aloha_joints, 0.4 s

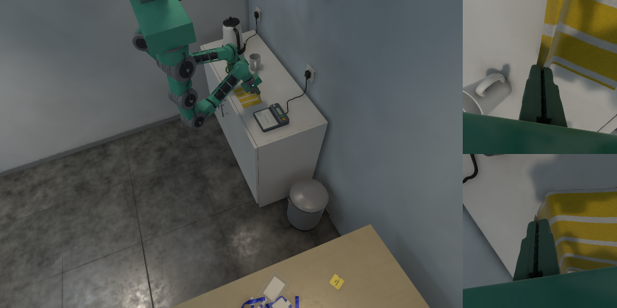R joints -24 -7 0 114 139 101 82, 442 -88 870, 43 0 -90, -90 1 -43, 2. L joints -23 -38 57 80 16 -89 140, 440 91 871, 43 0 -90, -90 1 -43, 2. Torso joints 358. Base. Camera -96 -1259 2047, 15 57 -81, 92 -37 -9
[-0.406, -0.665, 0.987, 1.392, 0.277, -1.548, 2.436, 0.02, -0.415, -0.123, 0.002, 1.985, 2.421, 1.754, 1.436, 0.02, 0.358, 0.000, 0.000, 0.000]

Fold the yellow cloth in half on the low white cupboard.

[-0.563, -0.928, 0.824, 1.651, -0.159, -1.097, 2.579, 0.05, -0.583, -0.405, -0.085, 2.162, 2.346, 1.261, 1.912, 0.05, 0.358, 0.000, 0.000, 0.000]
